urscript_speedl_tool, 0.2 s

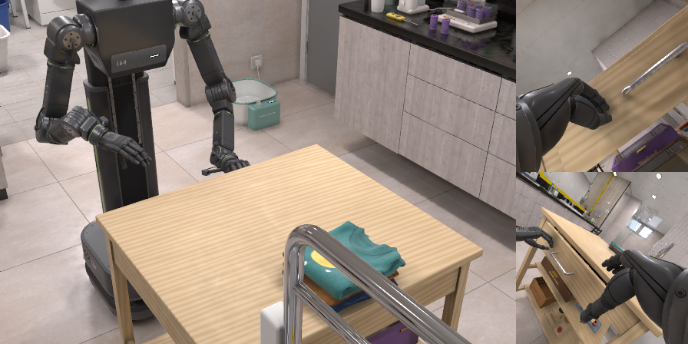R -356 919 1645, 46 89 -9, 79 -45 -42, 81, tips 13 -10 103, 18 88 105, 3 89 106, -11 90 102, -23 85 87. L -59 1044 1722, 34 44 -83, -16 90 41, 6, tips 13 -30 105, 18 -48 105, 4 -48 106, -11 -49 102, -23 -51 92. Base. Camera 1776, 0 50 87, 100 1 0

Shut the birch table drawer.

speedl(in_tool([0.000, 0.000, 0.000, 0.00, 0.00, 0.00]), a=5) # right
rq_move(0) # right
set_thumb([0.000, 0.000, 0.000]) # right
set_index([0.000, 0.000, 0.000]) # right
set_middle([0.000, 0.000, 0.000]) # right
set_ring([0.000, 0.000, 0.000]) # right
set_little([0.000, 0.000, 0.000]) # right
speedl(in_tool([-0.010, -0.019, 0.038, 0.00, 0.00, 0.00]), a=5) # left
rq_move(233) # left
set_thumb([0.000, 0.000, 0.000]) # left
set_index([0.000, 0.000, 0.000]) # left
set_middle([0.000, 0.000, 0.000]) # left
set_ring([0.000, 0.000, 0.000]) # left
set_little([0.000, 0.000, 0.000]) # left
set_base([0.000, 0.000, 0.00])
